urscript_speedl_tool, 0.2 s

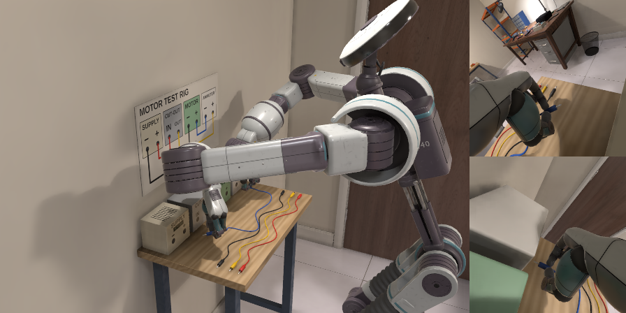R 61 897 1736, 0 100 0, 57 0 82, 0, tips 24 45 133, 27 70 135, 9 56 79. L -71 873 1348, 0 100 0, -47 0 89, 0, tips 24 -44 132, 27 -70 134, 9 -55 79. Base. Camera 931, 0 40 92, 100 0 0

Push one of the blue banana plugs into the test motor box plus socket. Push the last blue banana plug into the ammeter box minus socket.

speedl(in_tool([0.053, -0.013, -0.005, 0.00, 0.00, 0.00]), a=5) # right
rq_move(255) # right
set_thumb([0.000, 0.000, 0.000]) # right
set_index([0.000, 0.000, 0.000]) # right
set_middle([0.000, 0.000, 0.000]) # right
speedl(in_tool([0.000, 0.000, 0.000, 0.00, 0.00, 0.00]), a=5) # left
rq_move(255) # left
set_thumb([0.000, 0.000, 0.000]) # left
set_index([0.000, 0.000, 0.000]) # left
set_middle([0.000, 0.000, 0.000]) # left
set_base([0.000, 0.000, 0.00])
